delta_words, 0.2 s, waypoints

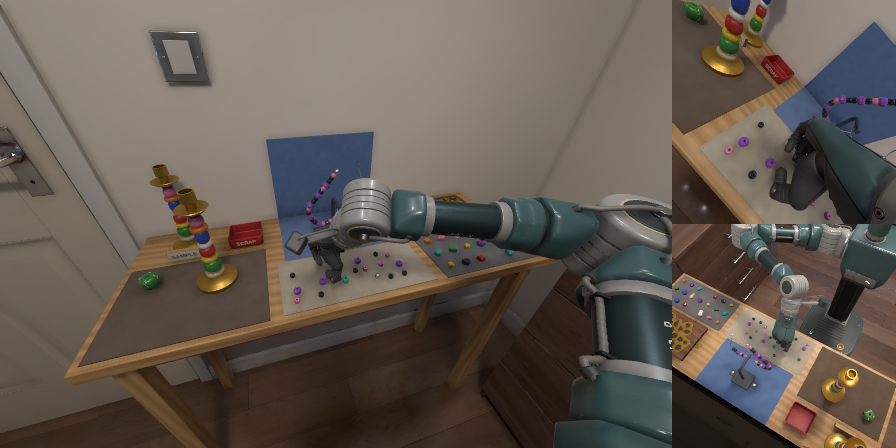R -23 370 374, 2 100 0, -53 1 85, 14, tips 17 27 106, 17 68 108, 6 44 74, -10 40 66, -21 39 59. Base. Head -18 33. Camera 400, 0 55 83, 100 0 0

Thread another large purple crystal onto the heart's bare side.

R down 8 near 1 tipaway 0 open 1i501500500m500500500r500500499l500500499 B499500500
